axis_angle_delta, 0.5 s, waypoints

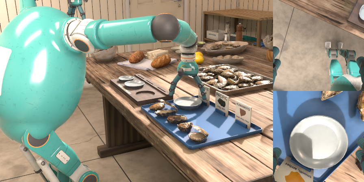R 422 -428 64, 0 1 -100, -33 95 1, 126, tips 0 -74 146, 12 73 146, -12 73 146. L 355 280 330, 0 0 -100, 0 -100 0, 126, tips 0 75 145, 12 -74 147, -12 -74 147. Base. Camera -635 -1291 531, 63 71 -31, 74 -67 -4

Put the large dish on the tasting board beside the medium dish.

right position: 0.3 0.2 -3.1; rotation: -0.25 0.97 0.01 0.7; gripper: 12.0; thumb: 0.0 0.5 0.0; index: 0.0 -0.5 0.0; middle: 0.0 -0.5 0.0
base: 0.0 0.0 0.0
